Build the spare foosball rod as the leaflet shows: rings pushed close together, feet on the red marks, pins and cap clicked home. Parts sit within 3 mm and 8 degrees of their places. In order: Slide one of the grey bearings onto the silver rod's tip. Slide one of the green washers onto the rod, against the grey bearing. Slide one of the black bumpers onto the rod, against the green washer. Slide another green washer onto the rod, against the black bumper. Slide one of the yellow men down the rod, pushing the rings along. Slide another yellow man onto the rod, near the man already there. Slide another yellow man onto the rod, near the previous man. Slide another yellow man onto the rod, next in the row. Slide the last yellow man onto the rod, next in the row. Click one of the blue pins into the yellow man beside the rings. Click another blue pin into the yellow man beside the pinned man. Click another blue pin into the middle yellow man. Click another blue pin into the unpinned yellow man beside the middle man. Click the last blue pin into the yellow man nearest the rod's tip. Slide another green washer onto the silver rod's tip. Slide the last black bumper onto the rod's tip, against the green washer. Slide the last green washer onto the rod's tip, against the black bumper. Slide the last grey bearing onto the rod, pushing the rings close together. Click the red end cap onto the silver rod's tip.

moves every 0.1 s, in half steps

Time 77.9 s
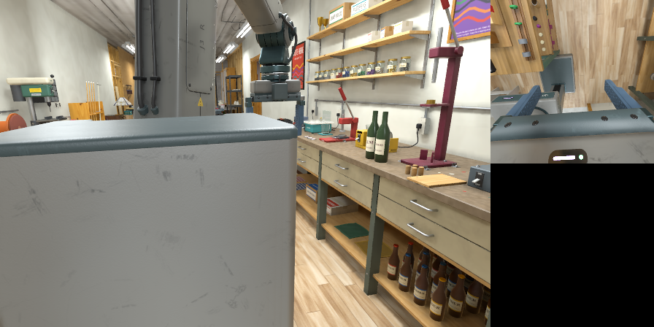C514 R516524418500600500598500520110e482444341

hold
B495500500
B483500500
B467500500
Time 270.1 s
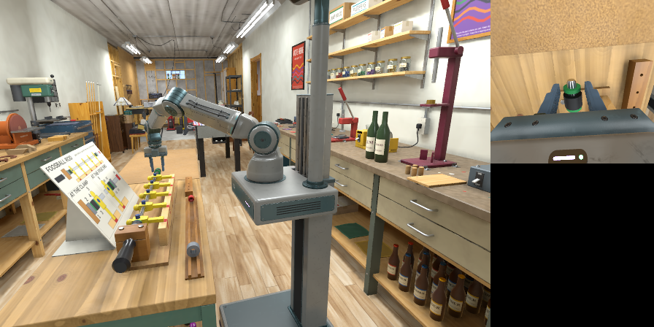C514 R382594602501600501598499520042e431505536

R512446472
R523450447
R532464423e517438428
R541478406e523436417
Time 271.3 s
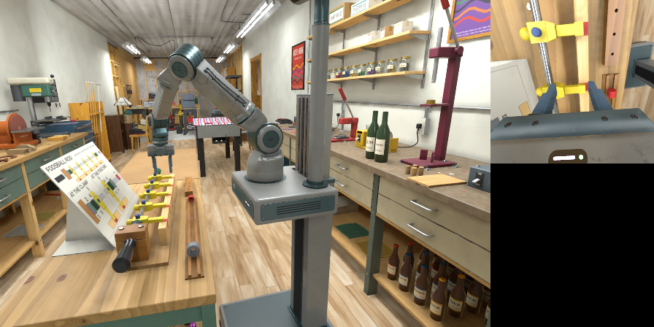C514 R406583547500600500598500520054e452471494

R545502397
R545502399e556474444
R543500398
R543500396
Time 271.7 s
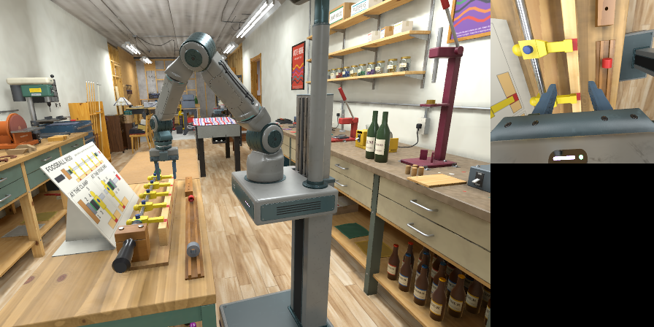C514 R416583524500600500598500520054e464465482

R545500399
R545502399
R543502398
R543502398e563488460
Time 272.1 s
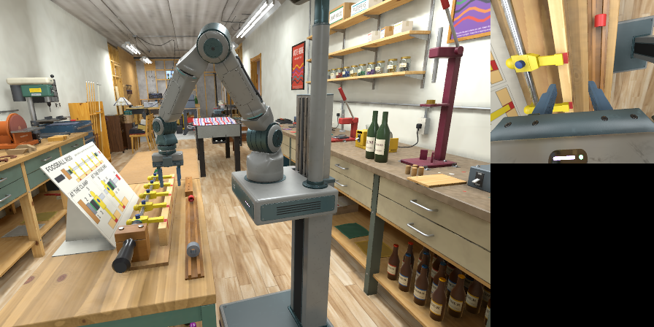C514 R426584502500600500598500520054e478461474

R545500399e563492462
R545500397e564492466
R545502397498500502500e561496469
R543502398e559498469
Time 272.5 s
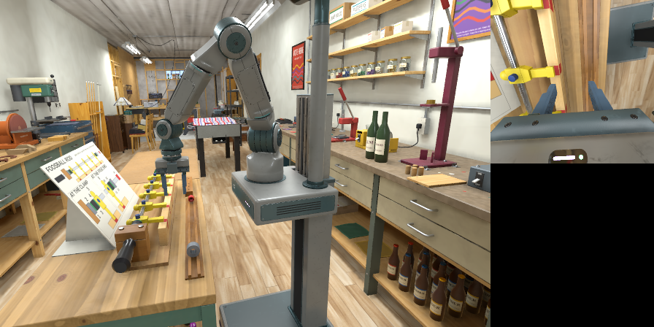C514 R436584480500600500598500520054e492459466

R545500399e557502471
R545500399
R545502399
R543502398
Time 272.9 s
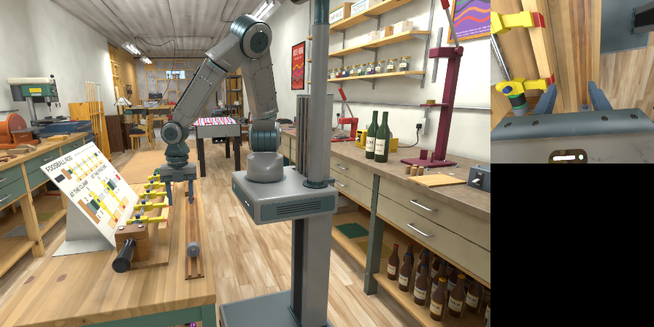C514 R446584458499600500598501520054e505460459

R545506399
R544512401
R538528410
R534544423
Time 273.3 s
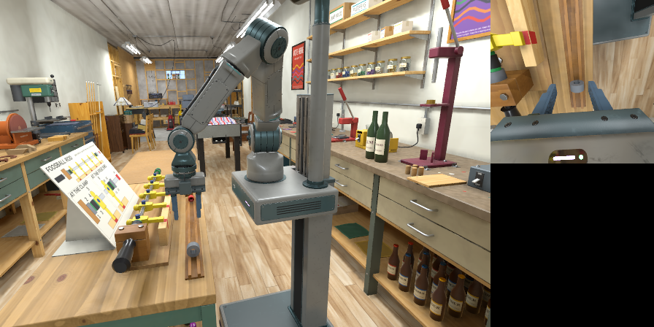C514 R455587437499600500598501520054e514465451

R520552451e505538456
R509548477e495532466
R503530495
hold
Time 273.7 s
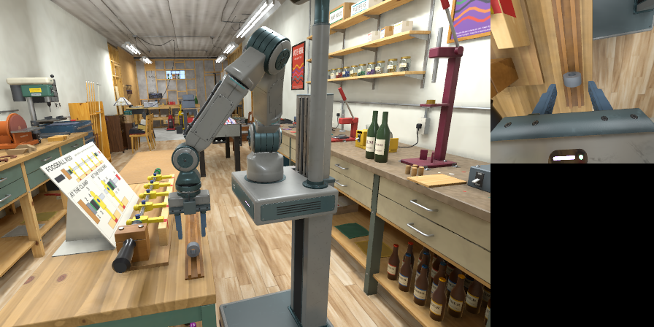C514 R458597430500600500598500520054e514472444

R500500500
hold
R500502500
R500514500
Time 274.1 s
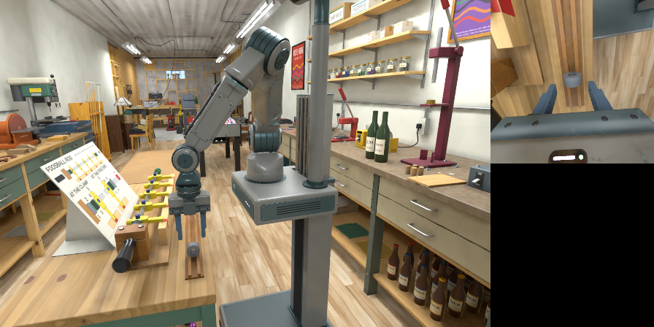C514 R458597430500600500598500520054e514472444

R500528500
R498538500
R500538500
R500534500
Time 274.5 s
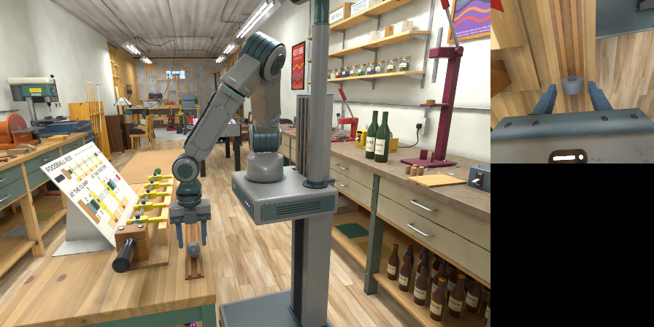C514 R458604429500600500598500520054e510476440

R500528500
R500516500
hold
hold
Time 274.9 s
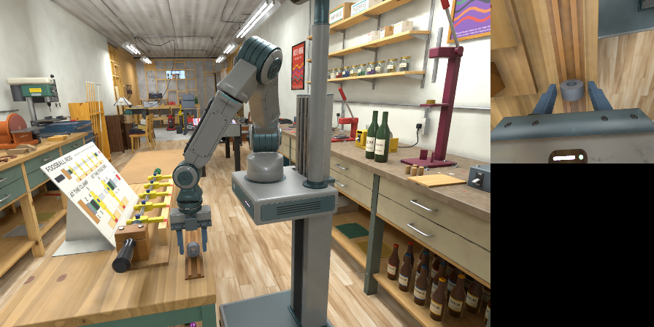C514 R458608429500600500598501520054e508478439

R500498502500500500460
R500500500500500498460
R500500500500500500460
R500500500500500500490
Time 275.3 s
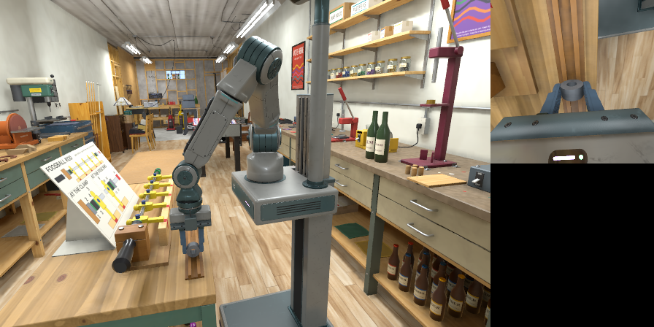C514 R458608429500600500598500520037e508478439

R500496500500500500490
R500476500500500500490
R499452504
R492432519
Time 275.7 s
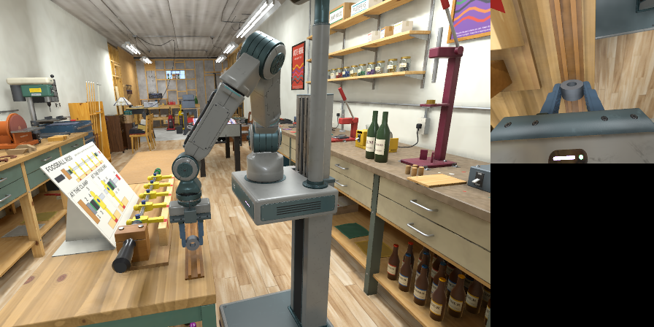C514 R458603430500600500598500520037e511475441

R484424538
R473434564e501456547
R467452585e483464545
R460472596e467470542
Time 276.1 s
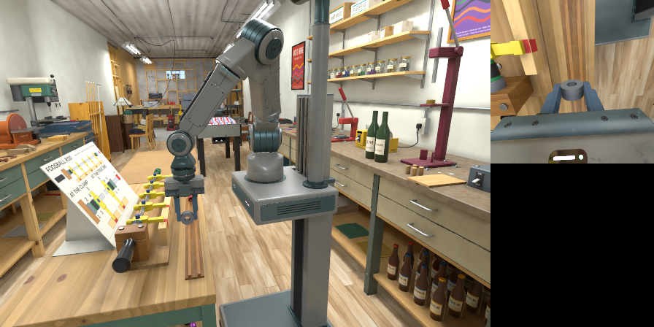C514 R452588445500600499598500520037e510465452

R458484600e456478536
R458490600
R458490600
R459490602
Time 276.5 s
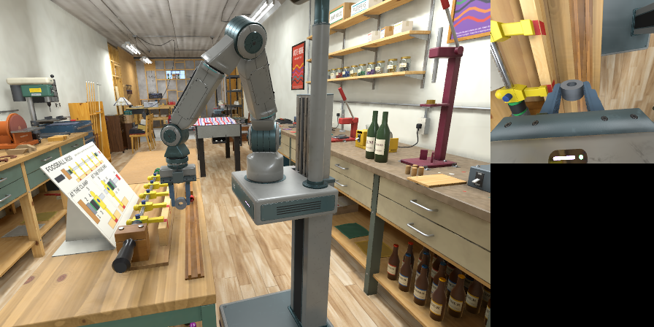C514 R442586467500600499598500520037e500460460

R457492602
R457492602
R458492600
R460490600e450504527
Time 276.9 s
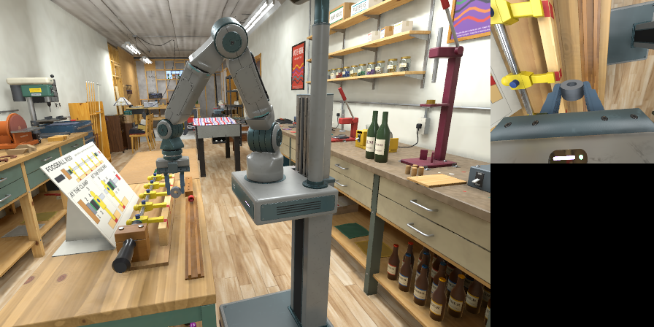C514 R433584489500600499598500520037e488459469

R459490602e448508526
R457492602e445508532
R457492602
R460492600
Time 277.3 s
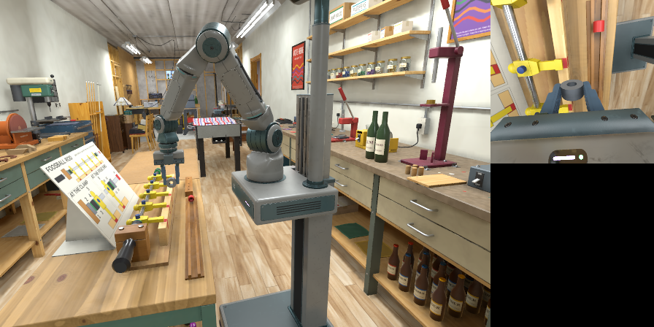C514 R424582511500600499598500520037e476460476

R460490600
R458490600
R457492602
R459492602502500498500
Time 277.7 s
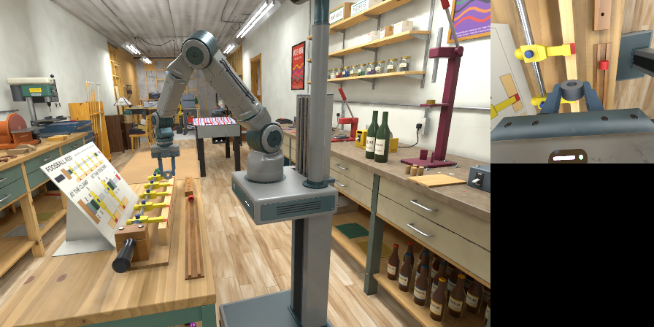C514 R416580530500600499598500520037e464464486

R460492600e445530542
R460492600e448532547
R457490602e451532553
R459490602e452532558
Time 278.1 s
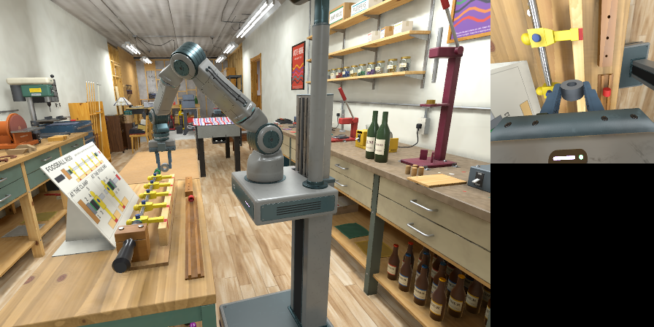C514 R405578555501600500598499520037e452471496

R460492600e453534562
R458492600e456538565
R457492602e462542568
R459492602e465544573
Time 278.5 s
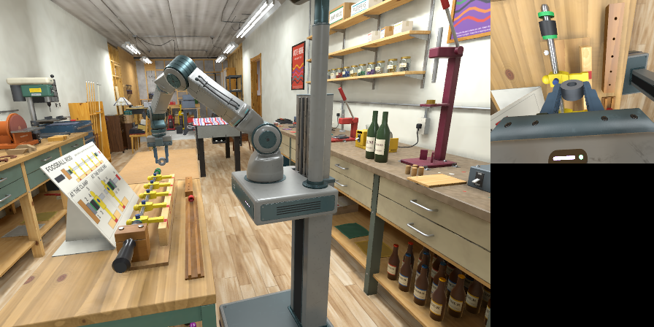C514 R396576577501600500598499520037e442479510

R460490600500500502500e469546575
R458490600
R458494600
R460500600
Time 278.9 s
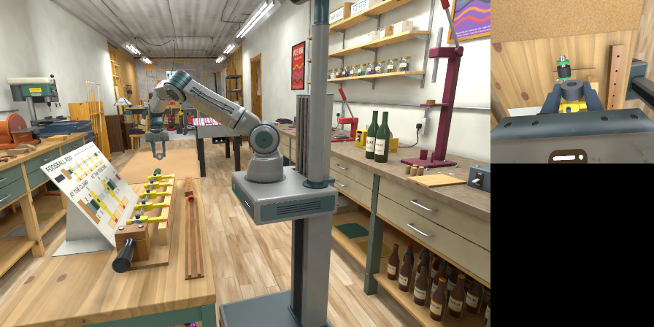C514 R387575599501600500598499520037e436490528

R461512594
R467534575
R474554550
R484570519
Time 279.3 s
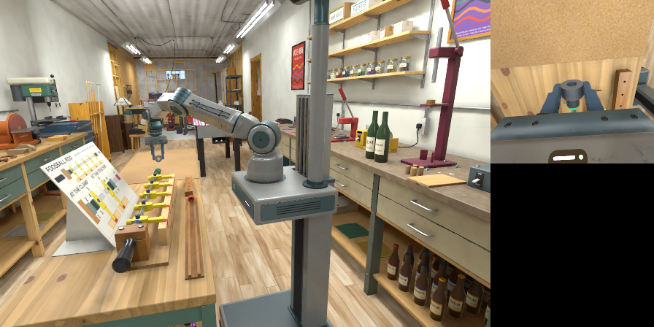C514 R381581613501600500598499520037e434506545

R493578496
R498564487500500500500e486530489
R500542488
R502520492
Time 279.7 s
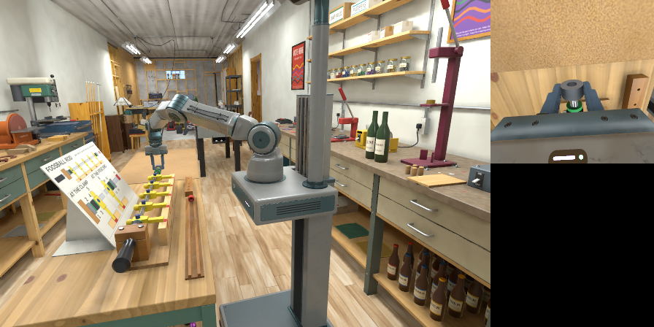C514 R380595611501600500598499520037e431512545

hold
R500500498
hold
hold
R501500494
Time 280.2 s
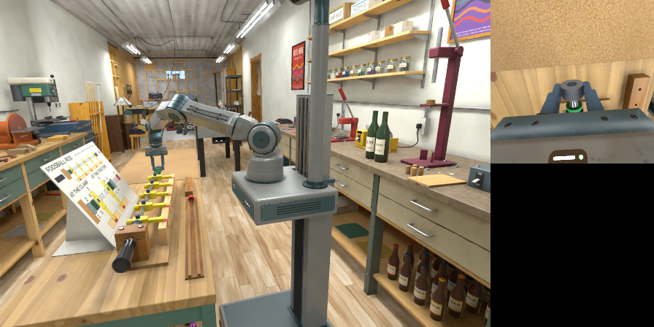C514 R380596611501600500598499520037e431512544

R502500488
R504500482
R504498478
R506498469
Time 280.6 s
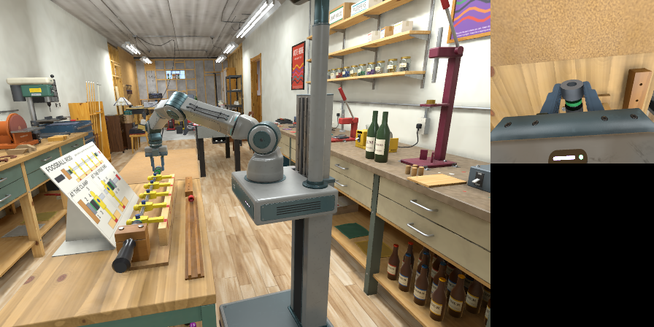C514 R381595607500600500598500520037e430510541

R509500457
R511500447
R512500441
R512500439
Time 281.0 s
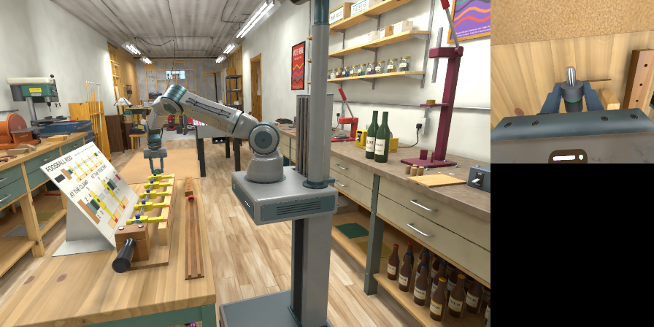C514 R383596595500600500598500520037e430503532

R511500443
R509500457
R506500473
R504500480
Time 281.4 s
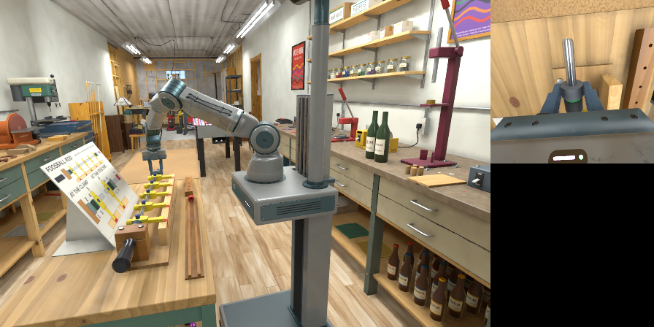C514 R385596586500600500598500520037e431498524

R503500484
hold
R500500498
hold
R500500498
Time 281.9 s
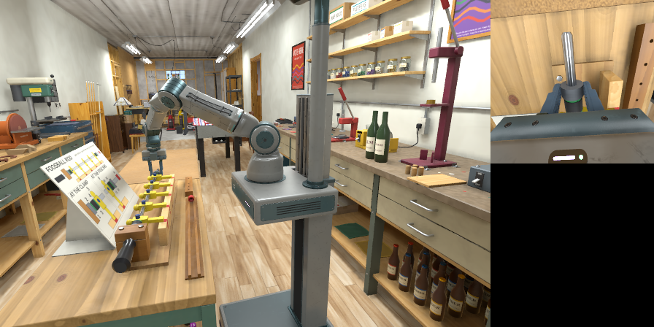C514 R385596585500600500598500520037e431497523

R500500498500502500513
hold
R500500500500500500500
hold
R500496500
